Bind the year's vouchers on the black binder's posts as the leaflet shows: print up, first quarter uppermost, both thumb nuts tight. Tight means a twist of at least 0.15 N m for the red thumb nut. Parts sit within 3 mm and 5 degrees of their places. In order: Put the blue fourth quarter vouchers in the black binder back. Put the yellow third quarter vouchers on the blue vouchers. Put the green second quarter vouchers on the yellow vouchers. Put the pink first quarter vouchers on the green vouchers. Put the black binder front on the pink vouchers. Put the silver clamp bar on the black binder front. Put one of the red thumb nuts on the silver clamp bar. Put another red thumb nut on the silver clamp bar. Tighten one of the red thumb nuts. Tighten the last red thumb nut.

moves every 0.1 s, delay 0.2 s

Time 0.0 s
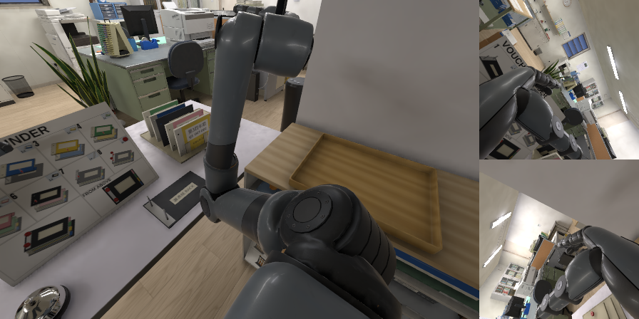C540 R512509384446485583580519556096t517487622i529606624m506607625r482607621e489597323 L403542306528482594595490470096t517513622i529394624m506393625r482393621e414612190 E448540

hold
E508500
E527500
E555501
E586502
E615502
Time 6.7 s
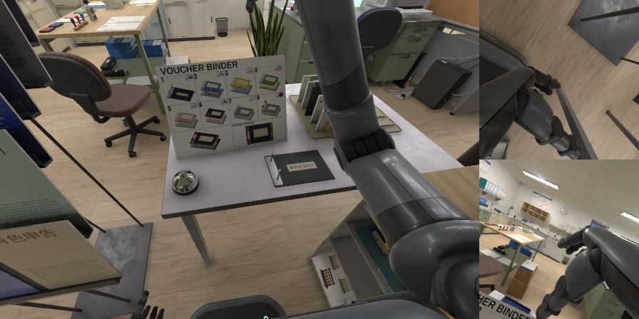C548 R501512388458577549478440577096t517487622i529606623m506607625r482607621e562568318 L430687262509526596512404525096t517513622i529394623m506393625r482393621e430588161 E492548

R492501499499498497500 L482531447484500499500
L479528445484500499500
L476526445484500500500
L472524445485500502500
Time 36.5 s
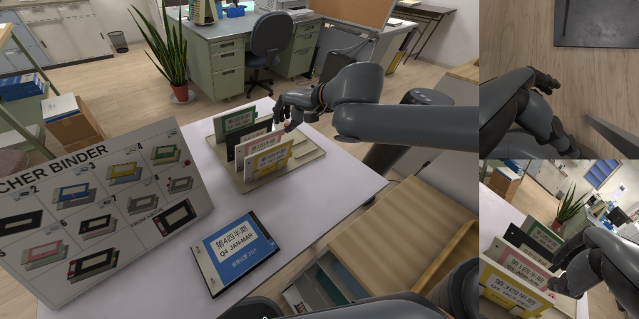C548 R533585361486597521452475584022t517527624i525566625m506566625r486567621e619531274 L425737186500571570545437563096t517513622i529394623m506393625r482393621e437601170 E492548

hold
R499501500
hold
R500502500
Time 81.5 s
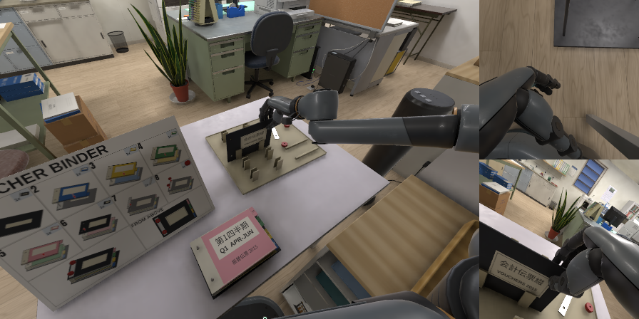C548 R525602387472593522458467584015t517531624i525564625m506562625r486564621e609540294 L425737186500571570545437563096t517513622i529394623m506393625r482393621e437601170 E492548

Rt500504500i500495500m500494500r500496500
Rt500505500i500495500m500494500r500496500
Rt500505500i500495500r500496500
Rt500500499i500495500m500499499r500496500
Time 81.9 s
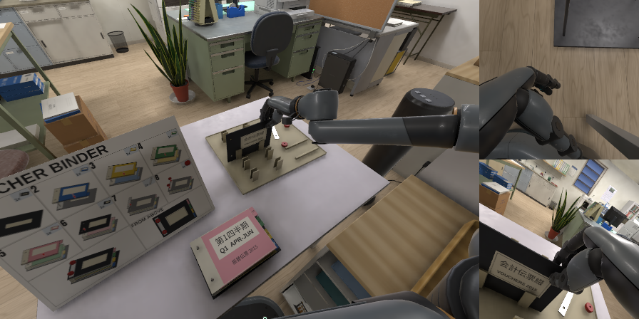C548 R525602387472593522458467584005t517536624i525559625m506556625r486559621e609540294 L425737186500571570545437563096t517513622i529394623m506393625r482393621e437601170 E492548

Rt500502499i500496500m500497498r500495500
Rt502514495i500494497m500494497r501492500
Rt503526490i499490495m500491496
Rt505532485i499487493m500490495r500496498
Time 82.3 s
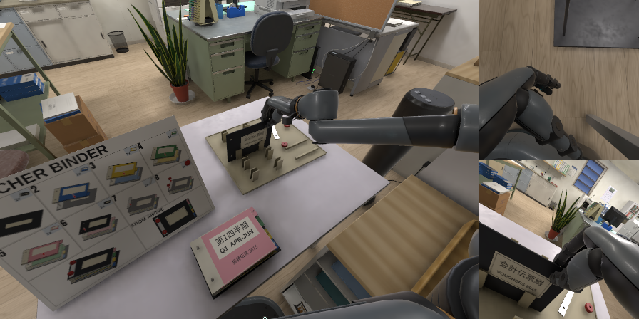C548 R525602387472593522458467584001t516536624i524554625m506554625r487555621e609540294 L426737186500571570545437563096t517513622i529394623m506393625r482393621e437601170 E492548

R500500500r501493497
Rt505530486
Rr501493497
hold
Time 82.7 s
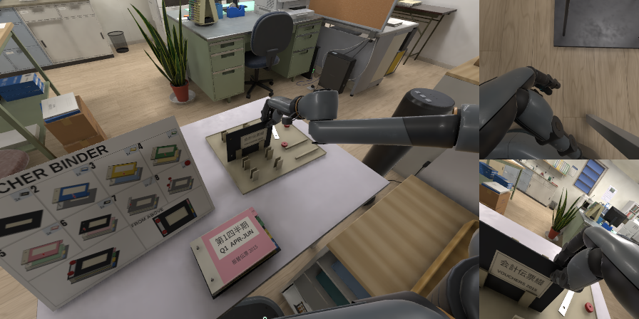C548 R525602387472593522457467584000t516539623i524553624m506553625r487554622e609540294 L425737186500571570545437563096t517513622i529394623m506393625r482393621e437601170 E492548

Rr501493497
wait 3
R500499501
hold
Rt505529487r501492496
hold
hold
R500486501498501499500
R499473501496501498500
R498463498494500496500e487455498
R497460494492500494500
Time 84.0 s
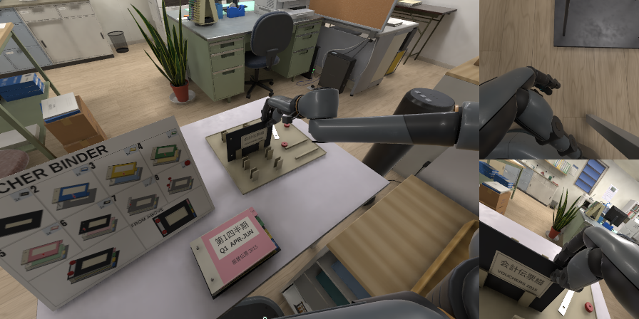C548 R525600387473594521457469585000t516539623i524553624m506553625r487553622e608537294 L425737186500571570545437563096t517513622i529394623m506393625r482393621e437601170 E492548

R494463483487501491500
R489474469482501488500
R486482461479501486500i499485493m500492497r500498499
R485488459478500486500
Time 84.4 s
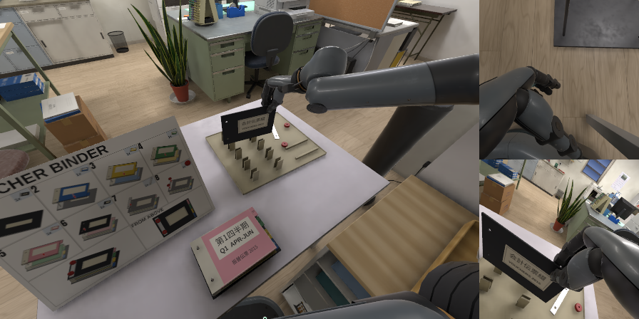C548 R523584384480598509456483588000t517540623i524555624m506552624r487549620e602519293 L425737186500571570545437563096t517513622i529394623m506393625r482393621e437601170 E492548

R484492459477500486500
R485497460477500485500
R485502460478500485500e470487513
R484506459478500486500e468490514
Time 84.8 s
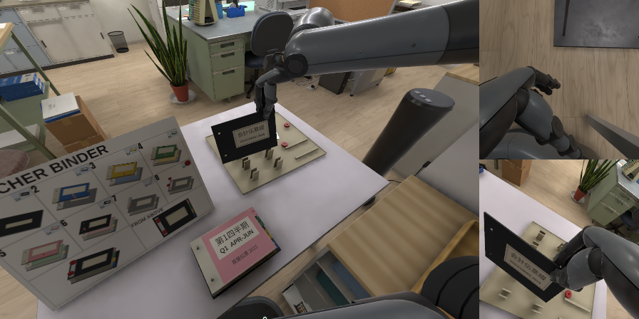C548 R517579365499598478457520588000t517540624i524554624m506552625r487549620e594510294 L425737186500571570545437563096t517513622i529394623m506393625r482393621e437601170 E492548

R485511459477500486500e468496516
R485516460478500486500
R485521460478501485500
R485525459478501486500
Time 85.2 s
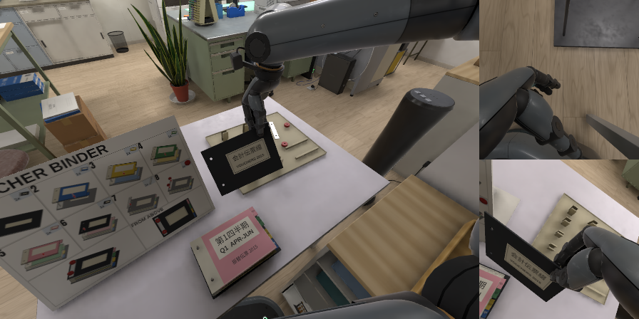C548 R511581346519583447464556575000t517540624i524555624m506552625r487549620e582506300 L426736186501571570545437563096t517513622i529394623m506393625r482393621e437601170 E492548

R485530460478500487500
R486533460479500487500e464519521
R487536461479500487500e463523519
R488536464481500488500
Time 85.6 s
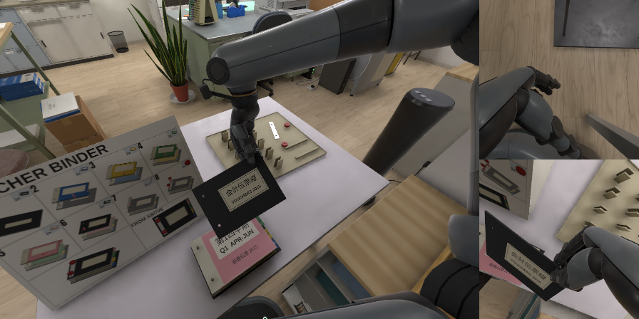C548 R505591327533556424479583552000t517540623i524555624m506552625r487549620e567510308 L426736186500571570545437563096t517513622i529394623m506393625r482393621e437601169 E492548

R492524477488500493500
R497508491
R500500498500501500500
hold
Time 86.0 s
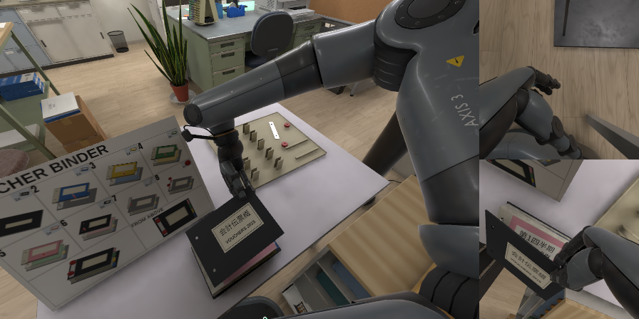C548 R501604312540528413494596528000t517540623i524555624m506552625r487549620e554521315 L426737185501571570545437563096t517513622i529394623m506393625r482393621e437601169 E492548

R500501501499500500500
R500507500495501499500t503528486i499484493m500493497
R500514499490502498500
R501516499489503497500
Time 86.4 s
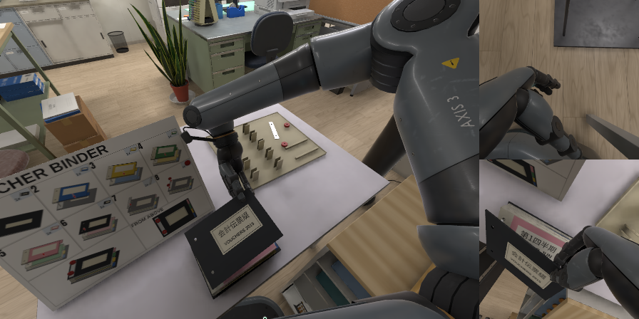C548 R500604312540527412495596528000t517540623i524555624m506552625r487549620e554521315 L426737186500571570545437563096t517513622i529394623m506393625r482393621e437601170 E492548

R500515498490503498500
R500512499494501499500
R500509499
R500505499
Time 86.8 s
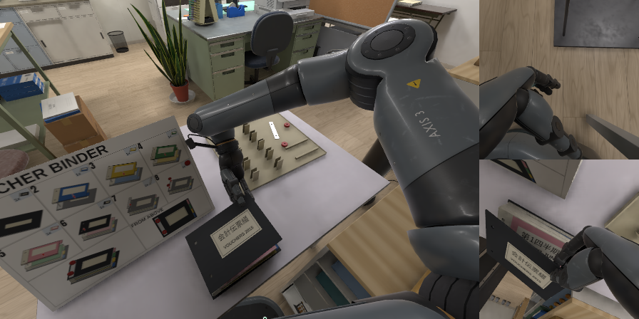C548 R500610311537513408499599513000t517540623i524555624m506552625r487549620e551531318 L426737186500571570545437563096t517513622i529394623m506393625r482393621e437601169 E492548

R500502500
hold
hold
R500501499
